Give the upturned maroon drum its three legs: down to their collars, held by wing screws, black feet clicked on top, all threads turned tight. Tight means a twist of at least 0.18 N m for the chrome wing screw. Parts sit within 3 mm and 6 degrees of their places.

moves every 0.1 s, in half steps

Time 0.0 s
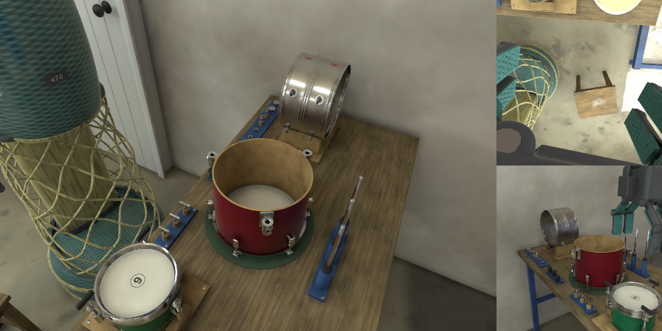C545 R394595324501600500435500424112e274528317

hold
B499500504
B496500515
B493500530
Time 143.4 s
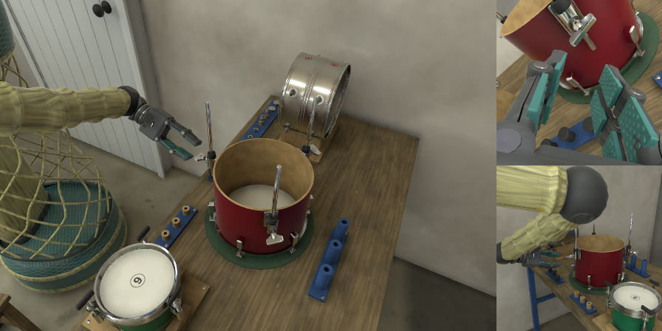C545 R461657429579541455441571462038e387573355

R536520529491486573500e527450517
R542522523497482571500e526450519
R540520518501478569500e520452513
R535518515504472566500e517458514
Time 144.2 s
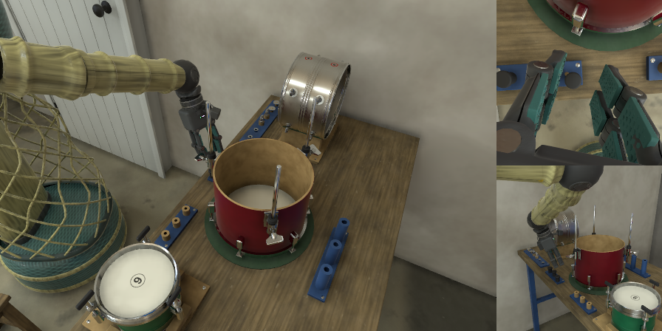C545 R475665435524595480430503429038e395557362

R505506503520458546500e498506499
R503508504523460538500
R503508504519468527500
R502504505512478516500
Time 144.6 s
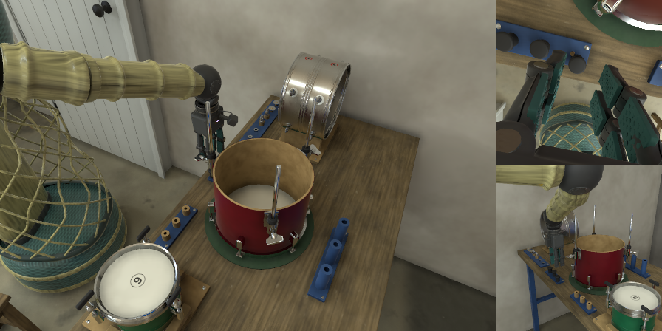C545 R476667436502600498451499413038e395559362

R498502503505490507500
hold
R500498500500500500500
R500498500
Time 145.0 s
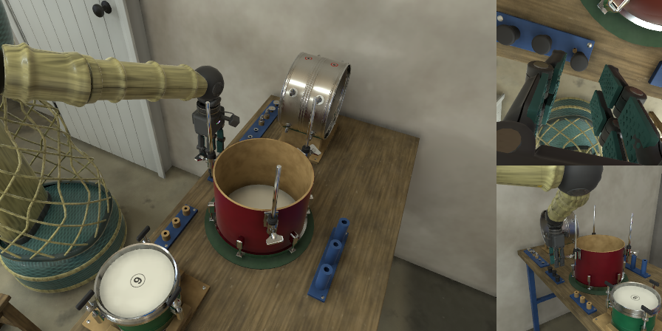C545 R475667436500600499453499412038e395560362

R500502500
R499510502
R497520501
R497536501
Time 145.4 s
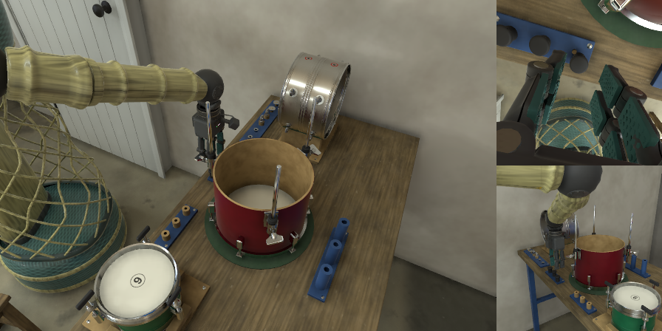C545 R475670436500600499453499412038e395561363

R497550501
R496560500
R498562499500500500497
R499552502500498500497
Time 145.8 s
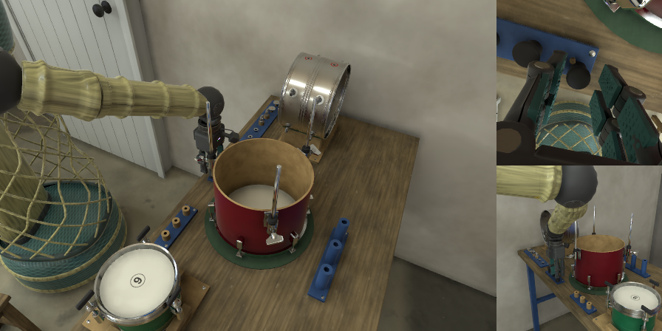C545 R475683436499600499453499412035e396567366

R499538502
R500522500501500498500
R498510499
R498502499
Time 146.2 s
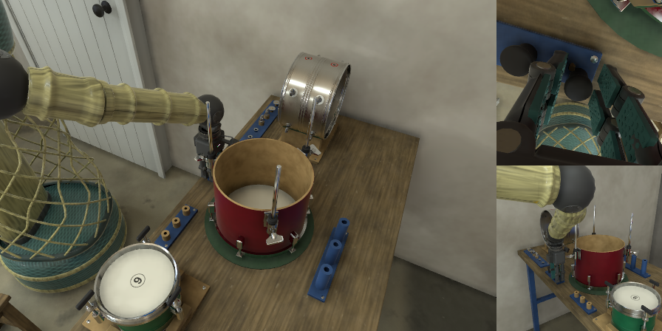C545 R475688436500600500454500411035e397570367

hold
R499500502500500500465
hold
hold
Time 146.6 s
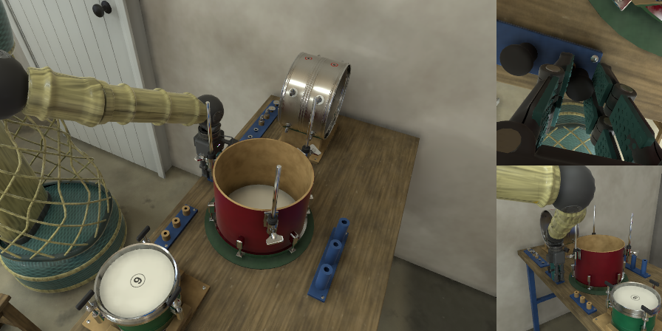C545 R475688436500600500454500411023e397570367

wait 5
R500498500
hold
hold
hold
R500490500
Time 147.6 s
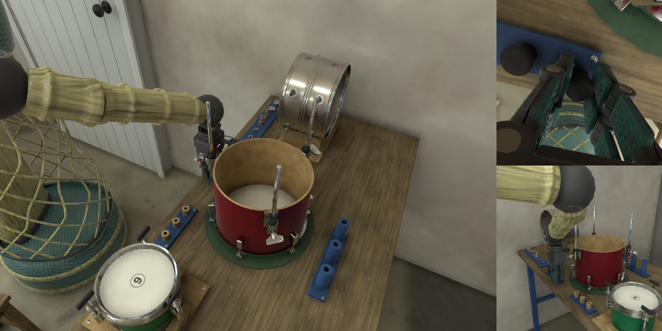C545 R475688436500600500454500411022e397570367

R500476500
R498452499493500501500e501476494
R499428497487500502500e505462496
R501402494485500503500
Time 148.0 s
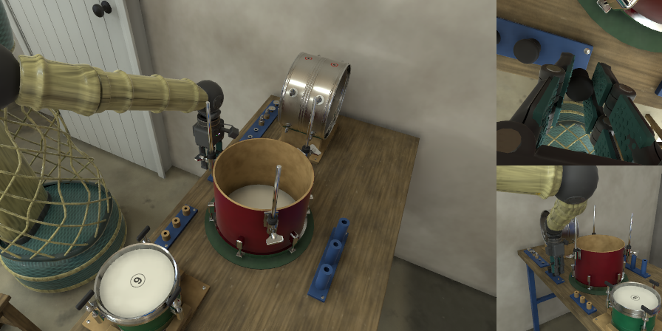C545 R475675435500600494454495412022e397565366

R499386493482500504500
R503378490487500502500
R503374490e488438477
R502374488500500500500
